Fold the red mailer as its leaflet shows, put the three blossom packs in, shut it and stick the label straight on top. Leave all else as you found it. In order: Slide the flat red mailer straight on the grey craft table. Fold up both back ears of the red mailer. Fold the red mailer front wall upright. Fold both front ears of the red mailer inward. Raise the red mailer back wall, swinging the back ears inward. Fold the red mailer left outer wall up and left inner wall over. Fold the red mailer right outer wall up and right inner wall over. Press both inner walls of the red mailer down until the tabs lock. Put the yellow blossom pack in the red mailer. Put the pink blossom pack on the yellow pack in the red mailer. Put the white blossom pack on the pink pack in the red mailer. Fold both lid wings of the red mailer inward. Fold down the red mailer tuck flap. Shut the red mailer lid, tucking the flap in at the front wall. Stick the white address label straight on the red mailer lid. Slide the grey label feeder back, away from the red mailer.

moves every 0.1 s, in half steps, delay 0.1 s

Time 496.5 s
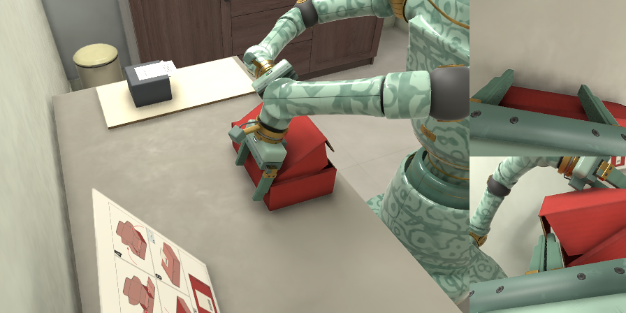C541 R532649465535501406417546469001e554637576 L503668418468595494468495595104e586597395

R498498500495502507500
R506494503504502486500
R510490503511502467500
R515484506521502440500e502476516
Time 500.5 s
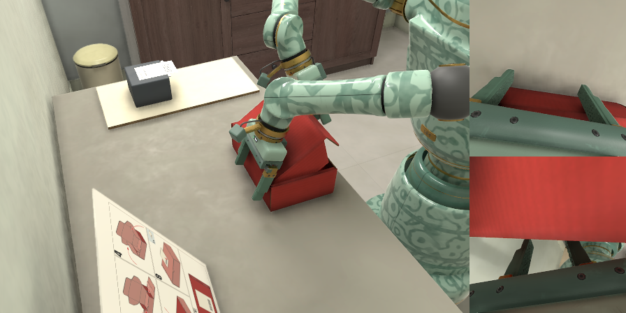C541 R547649446542583464488544589050e540592536 L503667418466594493469495595104e586596394

R484514496498530516500 L498502502499500508500
R490512501497536524500 L498500500497500508500
R492514499496536528500 L498498500497500510500
R494516497498532530500 L498498500496500514500
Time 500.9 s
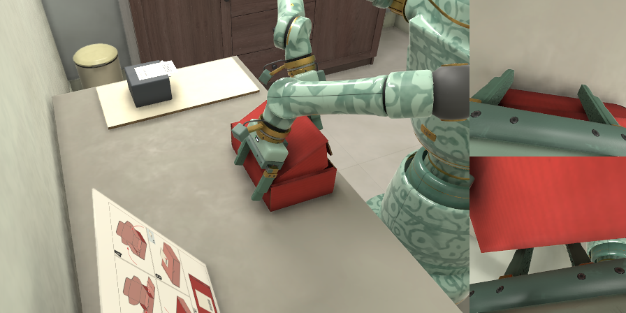C541 R544653445522587455502545589050e540591539 L502667417462592492468495595104e586596394

R495520495498526528500 L496498499496500516500
R496522497499518522500 L496496499493502519500e507482493
R498522500501512518500 L494496499491502523500
R502522502502504516500 L496494499490500525500
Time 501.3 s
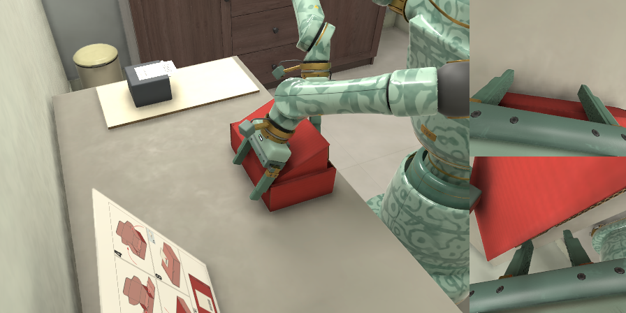C541 R543657444499588453508547588050e542584539 L501666417452587488469495595104e587594392

R504520503502500514500 L496496499492500525500
R504512503e504488486
R500502500 L500502500497502508500
hold
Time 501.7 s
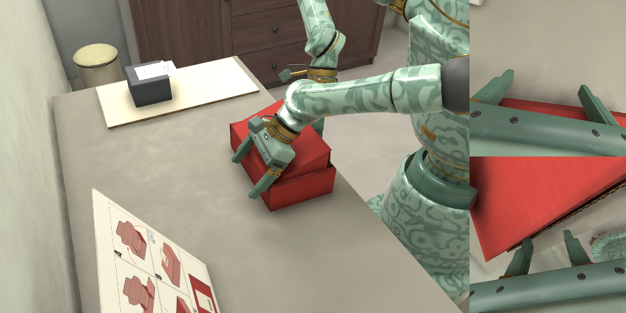C541 R544661445492588454505547588049e543581536 L500665417442580485469495595104e589591391

hold
R511488506
R520478515502498502475
R508460531507484507500
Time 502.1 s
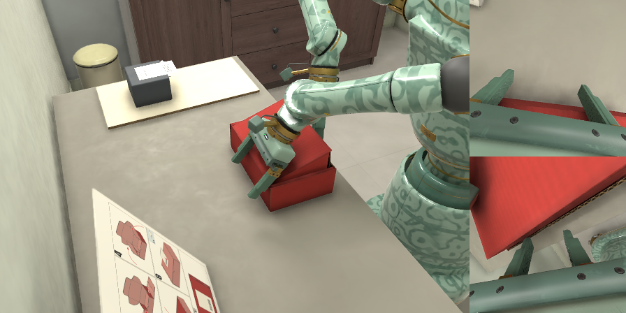C541 R546659445492588454505547588047e544580536 L501665417442580485469496595104e589591391

R486444542514470512476
R472434542518462513500
R465434535518462513495
R450456525514468512500
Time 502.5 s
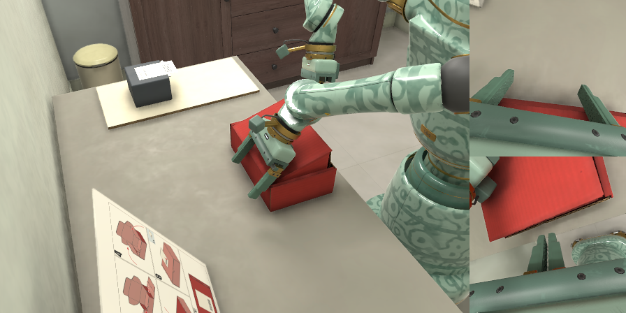C541 R542648454494592461482537591000e547574543 L501665417442580485469496595104e589591391

R438484511511476508500
R449516503507486505500
R472540498
R490558499
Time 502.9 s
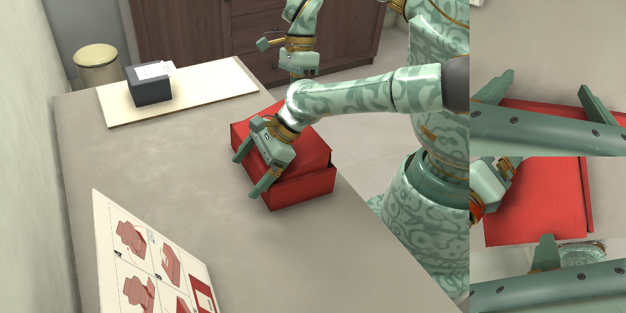C541 R531647456494594467466530589000e547574544 L501665417442580485469496595104e589591391

R494568499
R500564500
R502546500e494514489
R504524503
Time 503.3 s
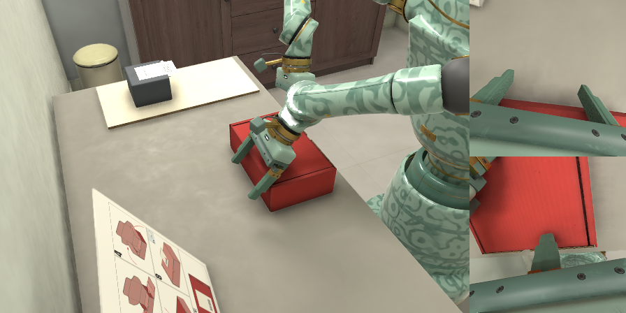C541 R530659456494594466466530589000e544580542 L500665417441579485469495595104e589591391

hold
R504516503502500498500
hold
hold
L500496500501502490500
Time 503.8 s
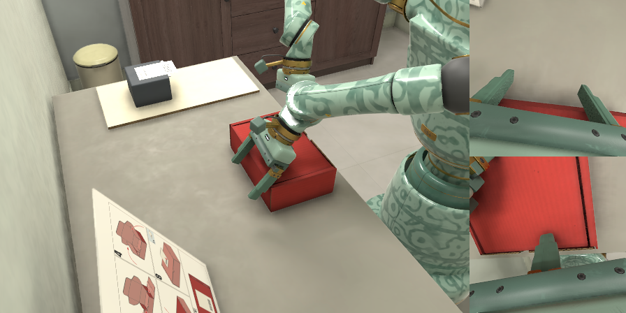C541 R530659456493594466466530589000e544580541 L501665417441579485469495595104e589591391

R504514503 L502490500505502480500
R504504503 L507478497510500475500
R504490503 L513464492516500472500
R506462503 L525448483522500473500
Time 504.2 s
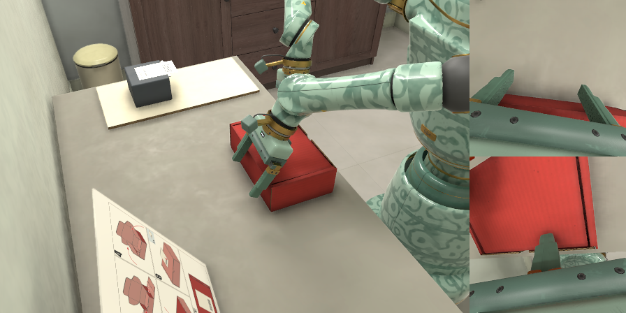C541 R531659456494594466466530589000e544580541 L502662416453587489468494595104e588591391

R510434503 L538434475524500473470
R513428506 L546428472511500477500
R511440506 L544430472496500483460
R508466503 L538442475486500486466
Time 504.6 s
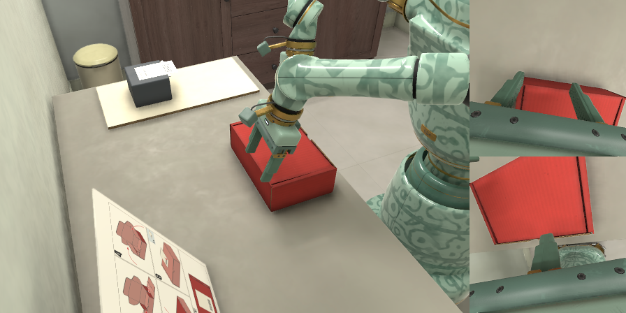C541 R532647457494594467466529589000e546575544 L509649411469595500467489594060e593586387

R504488503 L531454480484500488500
L518474488489500492500
hold
hold
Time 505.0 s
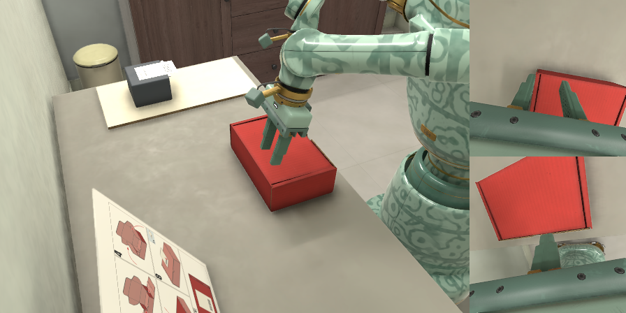C541 R533644457494594467466529589000e547573545 L514641408475597492467499594040e595578388

hold
B500499499
B502491492
B504476480
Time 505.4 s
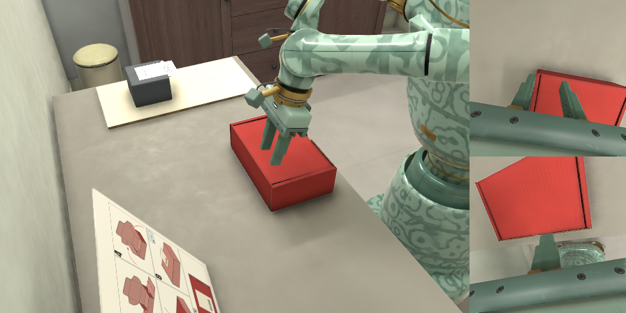C541 R533644458494594467466529589000e547573545 L514641408475597492467499594040e595578388

R497500506 B506461469
B507453462
B507454462
B506463469
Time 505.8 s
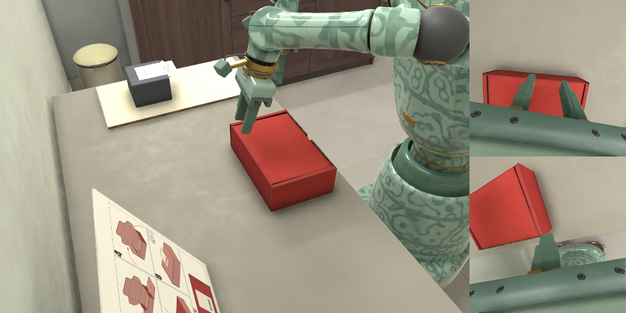C541 R522644486491594467475529592000e545573567 L499641439475597494476500597040e580578407

B504477481
L503498494
hold
hold
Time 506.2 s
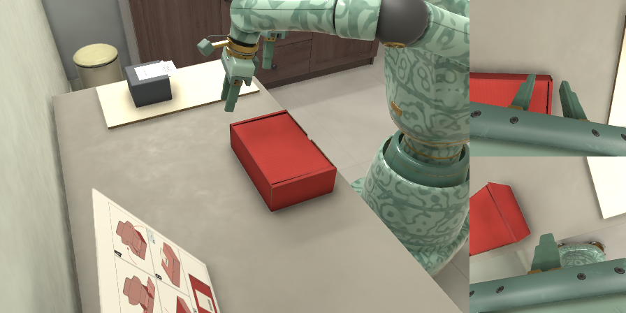C541 R518644500489594468479530593000e545573585 L492641454475597495480500598040e569578423

hold
hold
hold
hold
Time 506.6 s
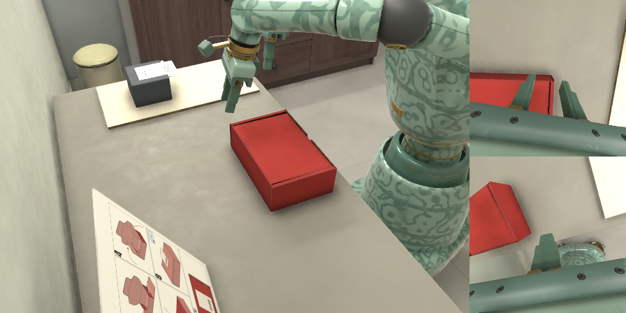C541 R518644500489594468479529593000e545573584 L492641453474597495481499598040e570578422

hold
hold
R484496514490506501510 L516492474500496500500
R461494529480512501509 L535486442500492498497
R436490549465520501500 L554478407501488496500
